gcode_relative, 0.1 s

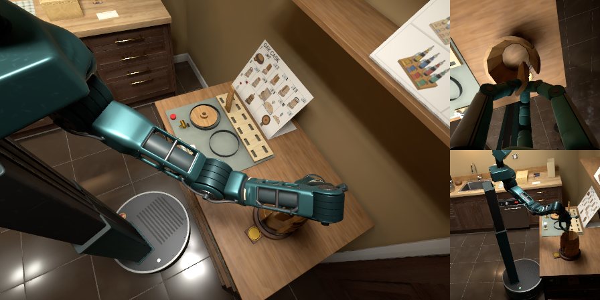R 373 -507 278, 2 -10 -99, -92 -38 2, 4, tips 0 -16 153, 7 4 150, -6 3 150. Base. Camera 34 -405 925, 43 26 -86, 68 -72 12

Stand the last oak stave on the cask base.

G91 G1 X-9.1 Y-0.5 Z-10.9 A0.2 B-0.2 C0.5 S14.4
M100 (middle) -0.5 -1.0 0.0
